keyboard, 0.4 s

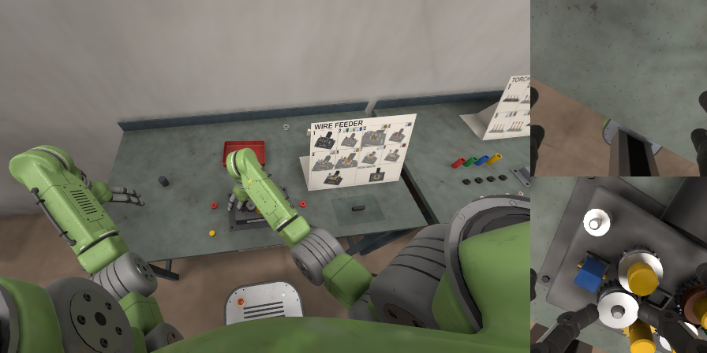R -63 736 345, 0 100 0, 79 0 61, 126, tips 18 -75 146, 18 72 147, -18 23 146, -18 -25 146. L -472 620 254, 0 100 0, 80 0 61, 126, tips 18 74 147, 18 -74 147, -18 -74 147, -18 74 147. Base. Head -8 58. Camera 825, 0 85 53, 100 0 0

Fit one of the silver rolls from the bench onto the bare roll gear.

R> d1 f3
